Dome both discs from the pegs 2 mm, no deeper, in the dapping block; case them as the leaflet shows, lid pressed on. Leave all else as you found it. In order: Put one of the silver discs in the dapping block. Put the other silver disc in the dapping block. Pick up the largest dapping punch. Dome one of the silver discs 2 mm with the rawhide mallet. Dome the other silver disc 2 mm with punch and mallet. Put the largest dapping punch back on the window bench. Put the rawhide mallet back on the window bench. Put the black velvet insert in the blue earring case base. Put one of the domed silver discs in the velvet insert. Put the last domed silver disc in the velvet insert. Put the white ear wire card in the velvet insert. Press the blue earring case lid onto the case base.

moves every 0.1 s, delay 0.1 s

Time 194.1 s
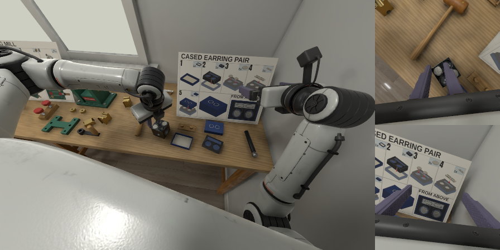C553 R566568345507550587599488498128e548599250 L462608334478594526576500565030e402539314 E519553

R500481500 L500467500
R500494500 L500467500
L500479500
R500500500 L499493500
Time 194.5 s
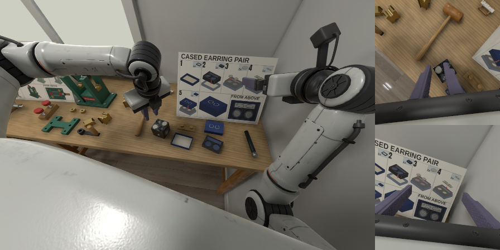C553 R566563345507550586599488498128e549596254 L462596334478594526576500565030e402533314 E519553

hold
hold
B499500501
B491500510
B476499525
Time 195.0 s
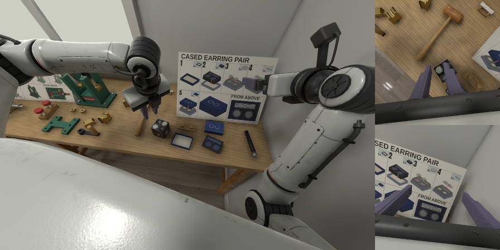C554 R566563345507550586599488498128e549596253 L462596334477594526576500565030e401533312 E519553

R498498498 B461499540
R497497497 L498498497 B451498550
B449498553
L500500500 B455498548
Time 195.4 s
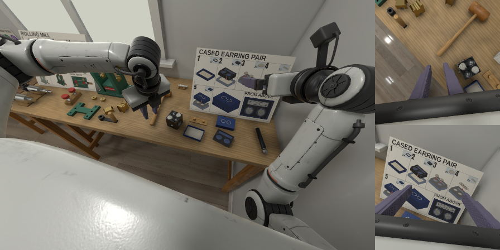C553 R566563346507550586599488498128e548596252 L462596334477594526576500566030e399533310 E519553

B467499535
B483499519
R502502502 L502501502 B496499507
R503502502 L503501502 B502500507
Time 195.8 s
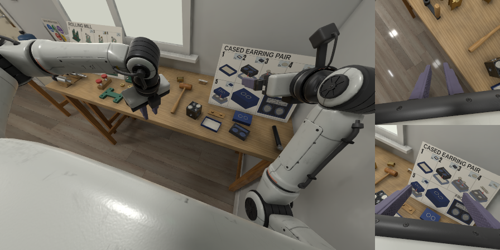C553 R566563346508549587599488498128e550596254 L462596334478594527576499565030e402533315 E519553

B502500516
B500500526
R498499500 B499500534
L499500500 B499500542
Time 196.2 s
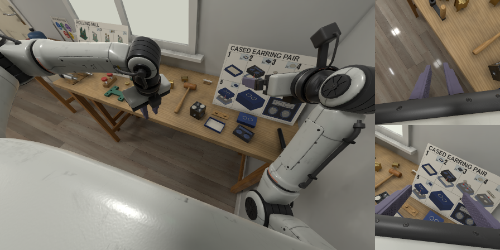C553 R566563345507550586599488498128e549596255 L462596334477594526576500566030e401533313 E519553

B500500549
R499500500 L499500500 B500500555
B500500561
B500500567
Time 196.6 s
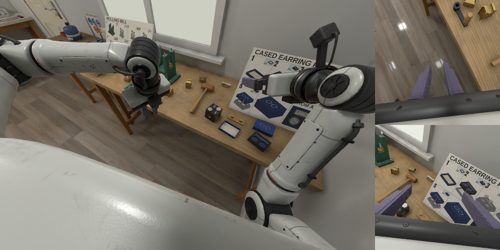C553 R566563346507550586599488498128e548596255 L462596334477594526576500565030e399533312 E519553

R499500500 B500500571
L499500500 B500500574
B500500577
B500500580
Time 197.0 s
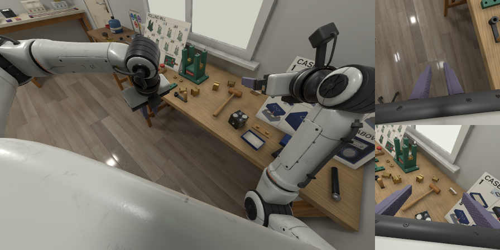C553 R565563346507550586599488498128e548596255 L461596334478594526576500565030e398533311 E519553

B500500581
B500500581
B500500580
B500500578
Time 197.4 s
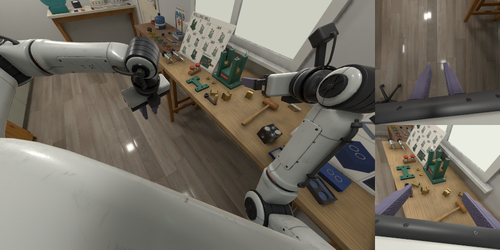C553 R565563346507550586599488498128e548596255 L461596334478594526576500565030e398533311 E519553

B500500575
B500500572
B500500568
B500500563
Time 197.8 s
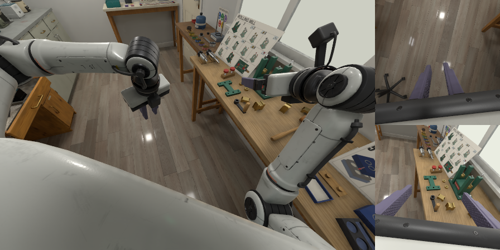C553 R565563346508550586599488498128e548596255 L461596334478594526576500565030e399533312 E519553

B500500557
L501500500 B500500550
R501500499 B500500543
B500500535
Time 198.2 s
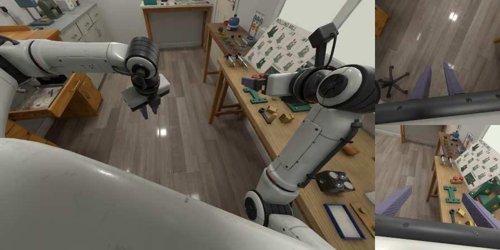C553 R566563346508550586599488498128e549596255 L462596334478594526576500565030e400533313 E519553

B500500528
R501500500 B500500520
L501500500 B500500511
R501500500 B502500503
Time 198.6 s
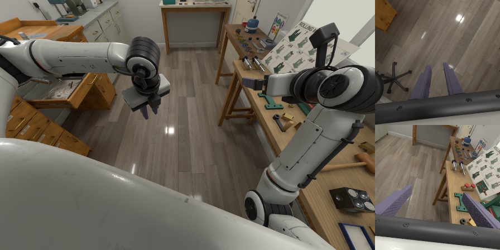C553 R566563345507550586599488498128e549596254 L462596334478594526576500565030e402533314 E519553

B508500500
R501500500 B517500500
B527500500
B537500500
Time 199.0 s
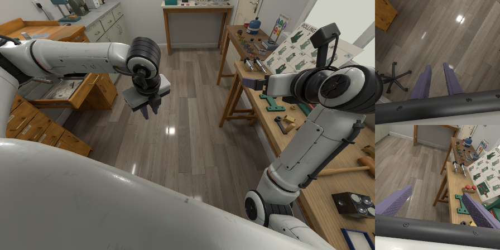C553 R566563345507550587599488498128e550596256 L462596334478594526576500565030e403533316 E519553

B546500500
B553500499
B558500499
B562500500
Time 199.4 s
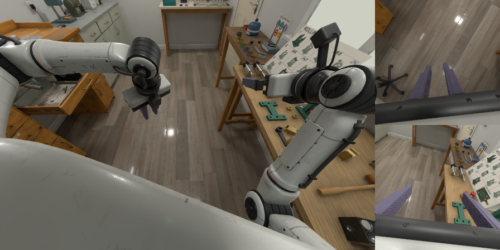C553 R566563345507550586599488498128e551596257 L462596334478594526576500565030e403533318 E519553

B565500500
B567500499
B566500499
B564500500
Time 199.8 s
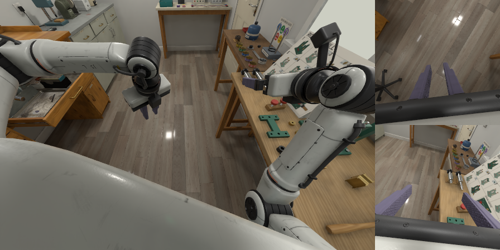C553 R566563345507550586599488498128e551596257 L462596334477594526576500565030e403533318 E519553

B561500500
B556500500
B549500499
B542500499
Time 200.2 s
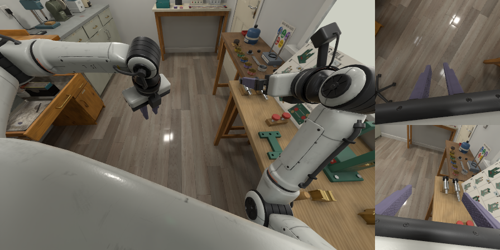C554 R566563345507550586599488498128e550596256 L462596334477594526576500566030e403533316 E519553

B533500500
B524500500
B514500500
B505500499
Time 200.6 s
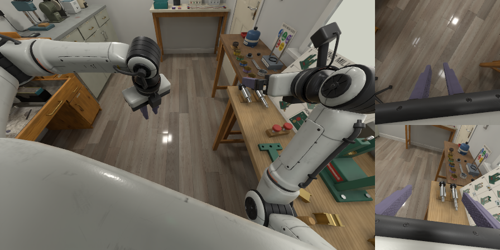C554 R566563345507550586599488498128e549596254 L462596334477594526576500566030e402533314 E519553

B500500495
B499500487
B500500478
L501500501 B500500469
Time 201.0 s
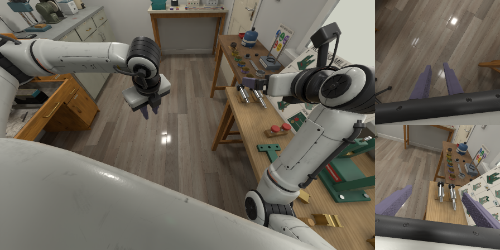C553 R566563345507550586599488498128e550596253 L462596334478594526576500565030e403533315 E519553

R501501500 B501500462
R501500499 L501500500 B501500455
L501500500500501500500 B500500448
L501500500 B500500442
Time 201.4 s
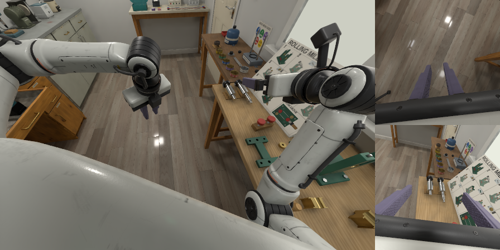C553 R566563345507550586599488498128e550596252 L462596334478594526576500565030e404533316 E519553

B500500437
R501500500 B500500432
B500500427
B500500424
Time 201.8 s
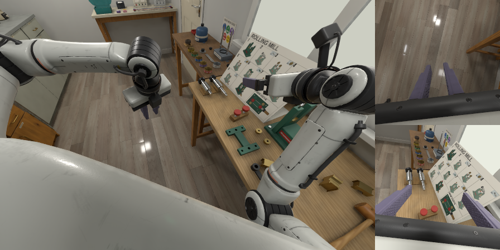C553 R566563345507550586599488498128e551596252 L462596334478594526576500565030e405533317 E519553

L501500500 B500500421
B500500420
B500500419
B500500419
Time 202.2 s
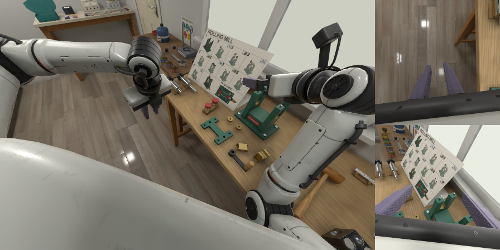C553 R566563345507550586599488499128e551596252 L462596334478594526576500565030e406533317 E519553

B500500420
B500500422
B500500425
B500500428
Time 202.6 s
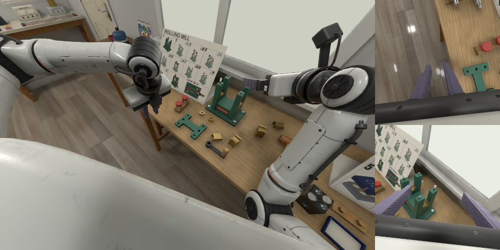C553 R566563345507550587599488499128e551596252 L462596334478594526576500565030e405533317 E519553

B500500432
B500500438
L499500500 B500500444
B500500450
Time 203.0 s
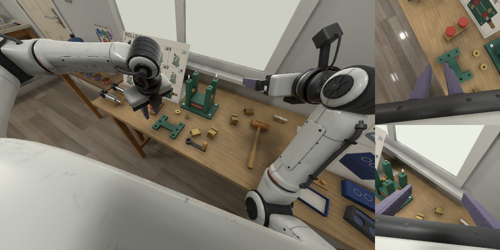C553 R566563345507550587599488499128e550596253 L462596334478594526576500565030e404533316 E519553

R499500500 B500500456
B500500464
B500500472
L499500500 B500500480
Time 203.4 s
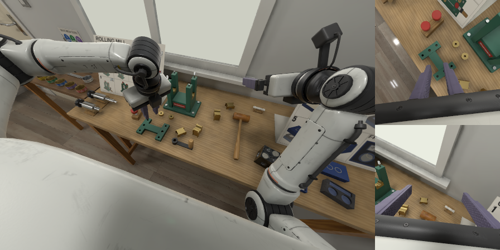C553 R566563345507550586599488499128e550596253 L462596334478594526576500565030e403533315 E519553

R499500501 B500500488
L499500500
hold
hold
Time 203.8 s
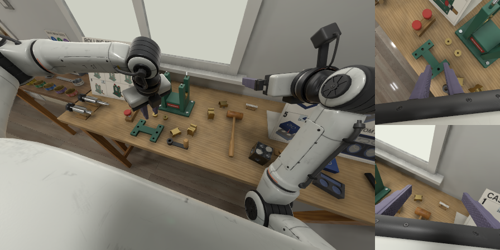C553 R566563345507550586599488498128e549596254 L462596334478594526576500565030e402533314 E519553

hold
hold
E488499
E462498
E428497
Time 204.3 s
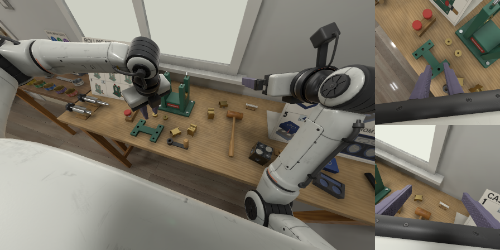C553 R563563347505550587599488501128e549596255 L459596333477594526574500567030e400533312 E518553

E398496
E381495
E382495
E400496
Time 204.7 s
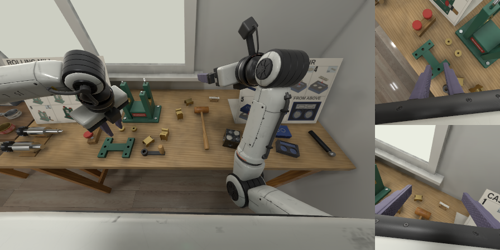C552 R509564363468550581590488542128e534596273 L420596307468594514540500592030e375533262 E493552

E433497
hold
hold
hold
